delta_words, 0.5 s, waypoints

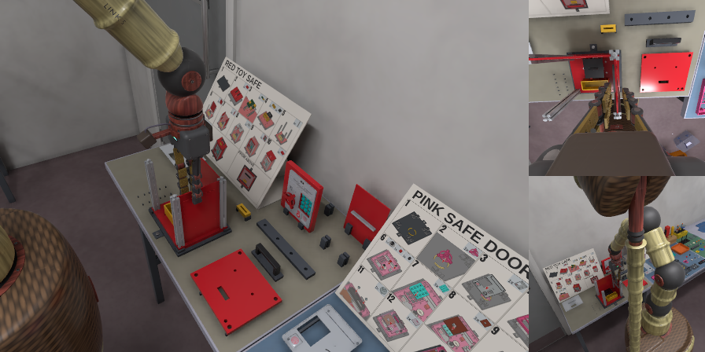R -122 541 591, 1 100 1, 58 0 -81, 22. Base. Camera 1514, 4 63 77, 100 -7 0

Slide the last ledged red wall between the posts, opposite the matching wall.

R right 54 up 61 away 6 cw 13 open 3 B500500500
